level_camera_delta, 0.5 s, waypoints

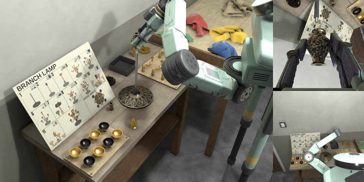R 13 662 1129, -62 79 -6, 11 1 -99, 46. Base. Camera 981, 1 64 77, 100 -2 0

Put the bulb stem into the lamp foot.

R505512506500503500486 B500500500
